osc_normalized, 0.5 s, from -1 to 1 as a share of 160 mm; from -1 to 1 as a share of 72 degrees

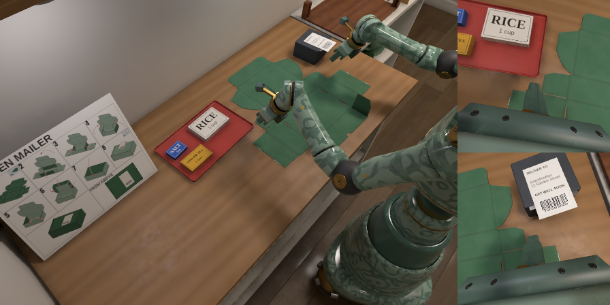R 600 -211 78, 47 -1 -88, 2 -100 2, 0. L 588 236 78, 47 5 -88, 2 -100 -4, 0. Base. Camera 99 878 989, 42 -41 -81, -71 -71 0

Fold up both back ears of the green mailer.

[0.019, 0.073, -0.333, 0.000, 0.000, -0.007, 0.99, 0.054, -0.058, -0.334, 0.000, 0.000, -0.007, 1.00, 0.000, 0.000, 0.000]
